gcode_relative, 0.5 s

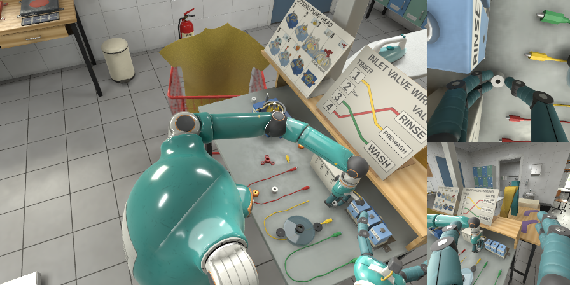R 376 -326 427, 88 47 -7, 48 -88 4, 126, tips 0 -75 146, 12 74 147, -12 74 147. L 543 -60 25, 0 0 -100, -99 -13 0, 20, tips 0 19 145, 12 -17 147, -12 -18 147. Base. Camera -79 -435 1050, 21 61 -76, 94 -34 -1

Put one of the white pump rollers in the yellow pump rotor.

T2 G91 G1 X-0.4 Y0.3 Z7.5 A0.0 B0.0 C0.0 S1.3
T2 M100 (thumb) 0.0 -4.0 -0.7
T2 M100 (index) 0.0 4.6 -1.7
T2 M100 (middle) 0.0 4.0 -1.3
